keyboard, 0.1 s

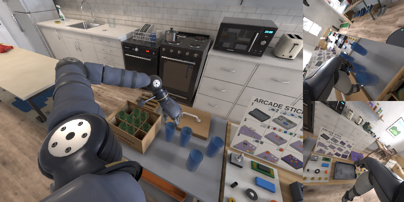R 452 204 -26, 0 100 0, 81 0 58, 96, tips 15 -12 123, 21 106 124, 4 106 125, -13 107 122, -28 104 102. L 99 514 413, 14 98 14, -70 0 71, 29, tips 15 -16 125, 15 -76 126, 7 -44 74, -10 -40 66, -21 -39 60. Base. Head 54 42. Camera 1474, 0 67 74, 100 0 0

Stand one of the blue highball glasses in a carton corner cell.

L> f1 x1
